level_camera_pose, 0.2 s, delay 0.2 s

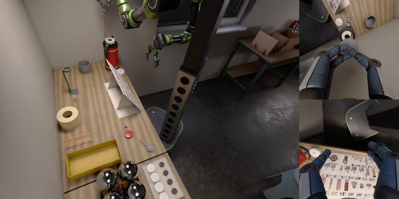R 100 776 1113, 0 100 0, 64 0 -77, 92, tips 0 -55 146, 12 54 147, -12 54 147. L -291 465 1322, 0 100 0, -99 0 12, 0, tips 0 8 144, 12 -10 147, -12 0 143. Base. Camera 1041, 8 74 67, 99 -11 0
R525694528500600500564500423092t500500500i500500500m500500500 L427616580500600500401500512000t500500500i500500500m500500500 B500500500

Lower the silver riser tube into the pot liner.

L435620590499600500402500517000t500489495i500515493m500503499
